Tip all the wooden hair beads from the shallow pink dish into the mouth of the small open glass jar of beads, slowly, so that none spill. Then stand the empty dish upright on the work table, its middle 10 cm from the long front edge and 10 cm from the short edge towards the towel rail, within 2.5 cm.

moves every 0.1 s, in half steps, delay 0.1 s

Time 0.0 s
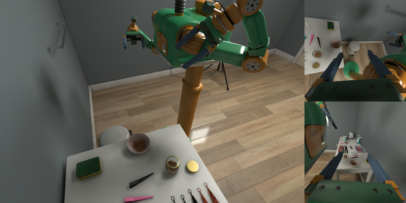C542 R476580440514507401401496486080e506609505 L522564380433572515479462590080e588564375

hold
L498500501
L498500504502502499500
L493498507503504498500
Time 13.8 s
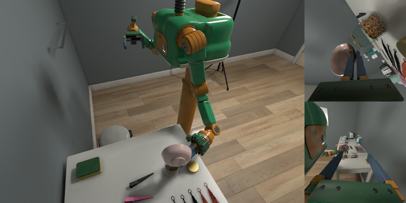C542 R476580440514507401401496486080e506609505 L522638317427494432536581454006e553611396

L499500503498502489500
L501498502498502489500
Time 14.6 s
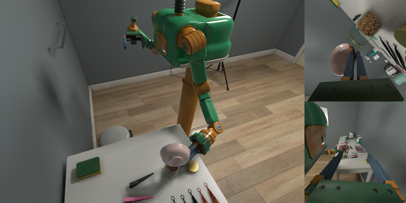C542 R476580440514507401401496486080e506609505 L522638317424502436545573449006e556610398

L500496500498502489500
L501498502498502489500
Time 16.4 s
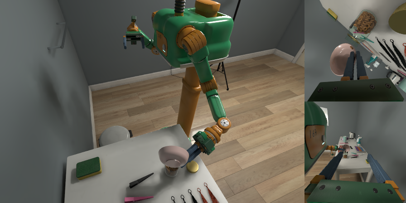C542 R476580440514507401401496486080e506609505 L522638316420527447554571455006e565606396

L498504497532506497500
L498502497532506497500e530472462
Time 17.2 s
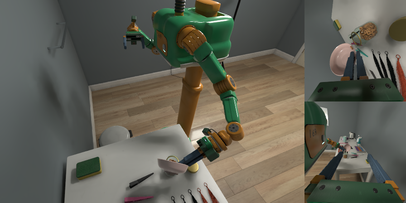C542 R476580440514507401401496486080e506609505 L521639314419553475557581485006e574595379

L507494495507514478500
L509492496499518474500
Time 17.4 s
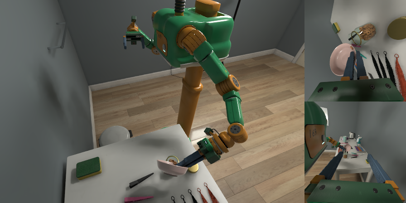C542 R476580440514508401401496486080e506609505 L522639314422560481563576485006e574592375

L508490494495518472500
L507488493491520470500
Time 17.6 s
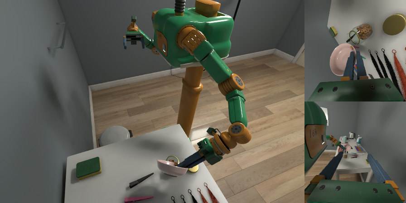C542 R476580440514507401401496486080e506609505 L523638313428568485569569480006e575588371

L507488493491520470500
L507488493491520470500
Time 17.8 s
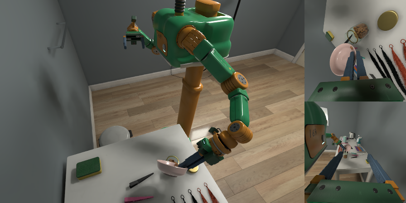C542 R476580440514507401401496486080e506609505 L523637312436576488575560472006e575585368

L507488493491520470500
L504486492491522470500e487480470
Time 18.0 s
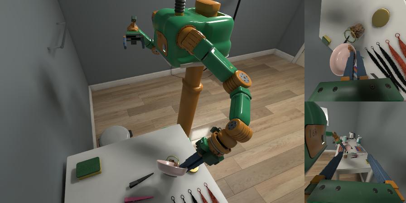C542 R476580440514507401401496486080e506609505 L524636311444582490579550465006e575581365

L503486493491522470500e481488472
L502486492491520470500e479488473
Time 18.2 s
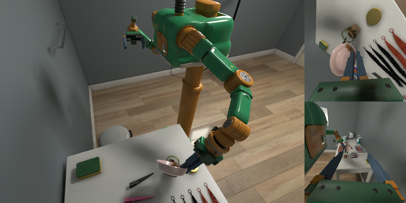C542 R476580440514508401401496486080e506609505 L525635310453588492581539457006e573580362

L502486492490520471500e481480472
L502486492491520472500e481476472
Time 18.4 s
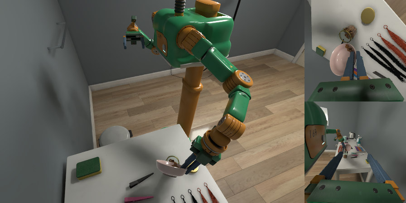C542 R476580440513508401401496486080e506609505 L525634309463593492582528450006e571578359

L501484494491520472500e476482473
L501486497490518478500e483490482
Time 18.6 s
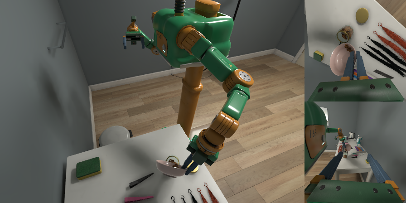C542 R476580440513508401401496486080e506609505 L525632308473596492580518443006e569575356

L497490499490514485500e493496493
L498494504488510501500e510510510
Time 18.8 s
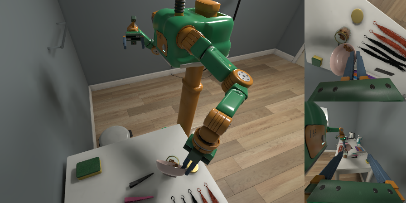C542 R476580440514508401401496486080e506609505 L525632308478597489578511438006e568575355

L496498508486506515500
L498502511487502526500
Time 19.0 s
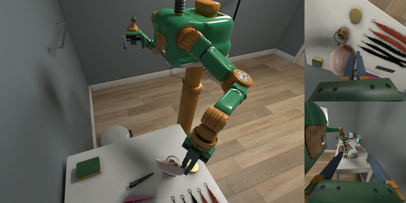C542 R476580440514508401401496486080e506609506 L524631308474595485576511436006e570577358

L499504513487500531500
L497504514489500534500
